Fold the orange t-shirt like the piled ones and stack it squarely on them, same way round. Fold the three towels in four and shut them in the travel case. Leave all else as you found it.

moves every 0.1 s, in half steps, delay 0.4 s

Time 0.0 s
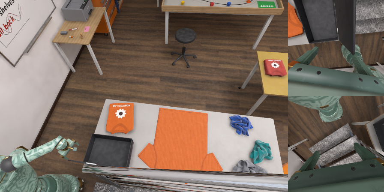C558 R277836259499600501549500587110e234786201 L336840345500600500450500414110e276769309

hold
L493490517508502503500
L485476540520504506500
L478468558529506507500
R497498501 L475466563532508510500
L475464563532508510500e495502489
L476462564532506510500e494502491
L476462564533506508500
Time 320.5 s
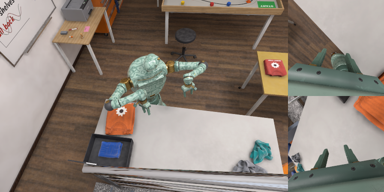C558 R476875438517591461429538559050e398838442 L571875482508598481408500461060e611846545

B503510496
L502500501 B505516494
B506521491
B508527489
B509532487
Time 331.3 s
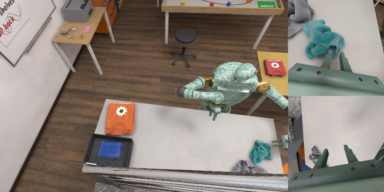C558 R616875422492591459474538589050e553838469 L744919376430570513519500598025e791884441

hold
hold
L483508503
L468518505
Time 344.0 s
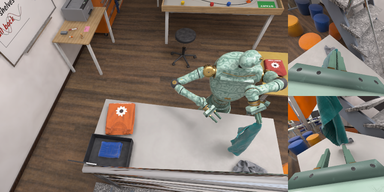C558 R629875415563526427425500434040e544861507 L666798375528565429407500464003e715783442

hold
hold
hold
hold
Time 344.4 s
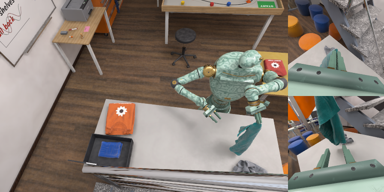C558 R629875415563526427425500434040e544861507 L666798375528564429407500464003e715783442

hold
hold
hold
hold
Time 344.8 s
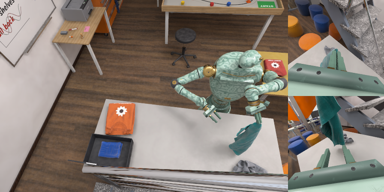C558 R629875415563526427425500434040e544861507 L666798375528564428407500464003e715783442

hold
hold
hold
hold
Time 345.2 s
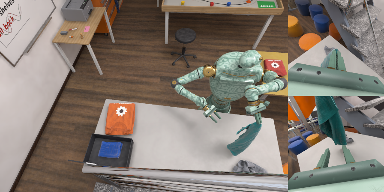C558 R629875415563526427425500434040e544861507 L666798375528564428407500464003e715783442

hold
hold
hold
hold
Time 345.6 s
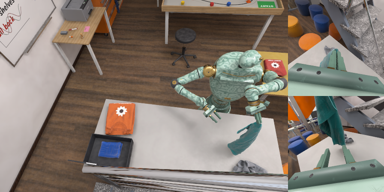C558 R629875415563526427425500434040e544861507 L666798375528564428407500464003e715783442

hold
hold
hold
hold
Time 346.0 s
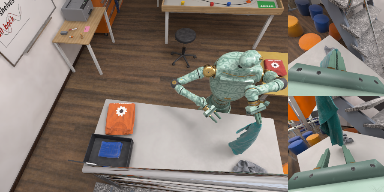C558 R629875415563526427425500434040e544861507 L666798375528564428407500464003e715783442

hold
hold
hold
hold
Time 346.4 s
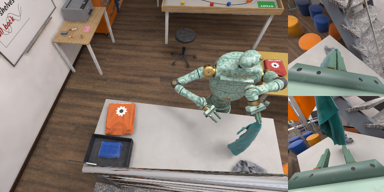C558 R629875415563526427425500434040e544861507 L666798375528564428407500464003e715783442

hold
hold
hold
hold
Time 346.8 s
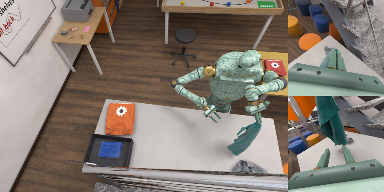C558 R629875415563526427425500434040e544861507 L666798375528564428407500464003e715783442

hold
hold
hold
hold
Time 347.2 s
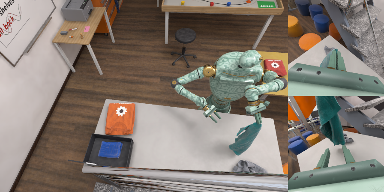C558 R629875415563526427425500434040e544861507 L666798375528564428407500464003e715783442

hold
hold
hold
hold
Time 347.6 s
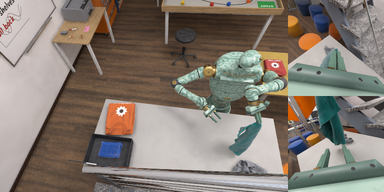C558 R629875415563526427425500434040e544861507 L666798375528564428407500464003e715783442

hold
hold
hold
hold
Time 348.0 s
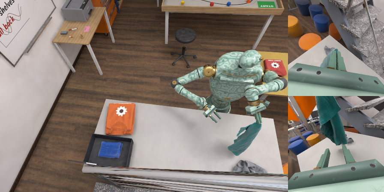C558 R629875415563526427425500434040e544861507 L666798375528564428407500464003e715783442

hold
hold
hold
hold
